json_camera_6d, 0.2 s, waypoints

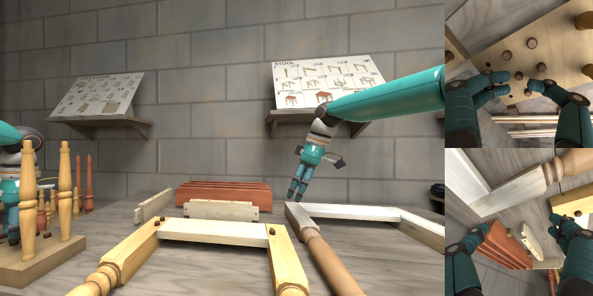R 237 127 513, -23 93 29, -54 13 -83, 98, tips 0 -58 145, 12 56 147, -12 57 147. L -507 216 400, -10 100 2, 77 8 -63, 23, tips 0 21 129, 12 -20 130, -12 -20 130. Base. Head 12 0. Camera 955, 0 -100 -1
{"right": {"position": [0.237, 0.127, 0.513], "rotation": [0.809, 0.345, -0.476, -0.543, 0.126, -0.830], "gripper": 0.098, "thumb": [0.000, -0.058, 0.145], "index": [0.012, 0.056, 0.147], "middle": [-0.012, 0.057, 0.147]}, "left": {"position": [-0.507, 0.216, 0.400], "rotation": [0.631, 0.049, 0.775, 0.770, 0.084, -0.632], "gripper": 0.023, "thumb": [0.000, 0.021, 0.129], "index": [0.012, -0.020, 0.130], "middle": [-0.012, -0.020, 0.130]}, "base": [0.000, 0.000, 0.000], "head": [0.211, 0.008]}

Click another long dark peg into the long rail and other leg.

{"right": {"position": [0.237, 0.127, 0.513], "rotation": [0.809, 0.345, -0.476, -0.543, 0.126, -0.830], "gripper": 0.099, "thumb": [0.000, -0.059, 0.145], "index": [0.012, 0.057, 0.147], "middle": [-0.012, 0.057, 0.147]}, "left": {"position": [-0.508, 0.228, 0.400], "rotation": [0.630, 0.049, 0.775, 0.770, 0.086, -0.632], "gripper": 0.023, "thumb": [0.000, 0.020, 0.129], "index": [0.012, -0.020, 0.130], "middle": [-0.012, -0.020, 0.130]}, "base": [0.000, 0.000, 0.000], "head": [0.211, 0.008]}
